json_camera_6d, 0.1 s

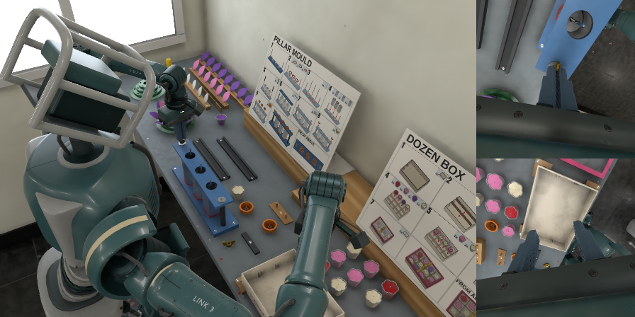R 159 211 909, 2 75 66, -47 59 -66, 50. L -178 -69 1357, 2 75 66, -74 46 -50, 3. Base. Camera 992, -1 -75 -66
{"right": {"position": [0.159, 0.211, 0.909], "rotation": [0.883, 0.296, -0.363, -0.468, 0.590, -0.658], "gripper": 0.050}, "left": {"position": [-0.178, -0.069, 1.357], "rotation": [0.678, 0.479, -0.558, -0.735, 0.461, -0.497], "gripper": 0.003}, "base": [0.000, 0.000, 0.000]}

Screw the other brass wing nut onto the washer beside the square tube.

{"right": {"position": [0.114, 0.183, 0.947], "rotation": [0.968, 0.156, -0.194, -0.249, 0.641, -0.726], "gripper": 0.060}, "left": {"position": [-0.178, -0.068, 1.359], "rotation": [0.677, 0.479, -0.558, -0.735, 0.460, -0.497], "gripper": 0.000}, "base": [0.000, 0.000, 0.000]}
